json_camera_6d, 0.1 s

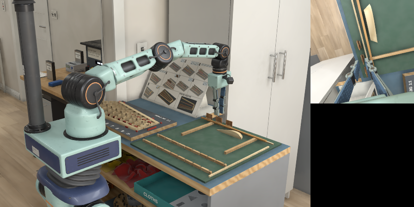R 296 30 1832, 5 93 37, -75 28 -60, 21. Base. Camera 701, -1 -95 -33
{"arm": {"position": [0.296, 0.030, 1.832], "rotation": [0.657, 0.248, -0.712, -0.752, 0.279, -0.597], "gripper": 0.021}, "base": [0.000, 0.000, 0.000]}

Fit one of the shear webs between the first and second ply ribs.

{"arm": {"position": [0.296, 0.032, 1.832], "rotation": [0.657, 0.247, -0.713, -0.753, 0.280, -0.596], "gripper": 0.021}, "base": [0.000, 0.000, 0.000]}
